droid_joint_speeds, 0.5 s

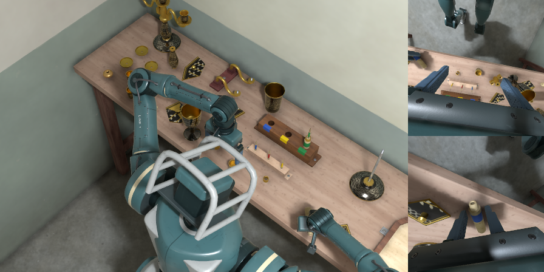R joints 109 56 -126 131 -109 52 -142, 388 -173 907, 26 22 -94, -66 75 -1, 37. L joints 125 44 -84 122 128 -101 83, 292 142 1167, 0 0 -100, 0 100 0, 110. Torso joints 392. Base. Camera -419 -474 2559, 41 41 -81, 68 -73 -2

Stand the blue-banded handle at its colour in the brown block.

[-0.01, -0.01, 0.00, -0.01, -0.01, -0.01, 0.00, 1.00, 0.00, 0.00, 0.00, 0.00, 0.00, 0.00, 0.00, 0.00, 0.000, 0.000, 0.000, 0.000]
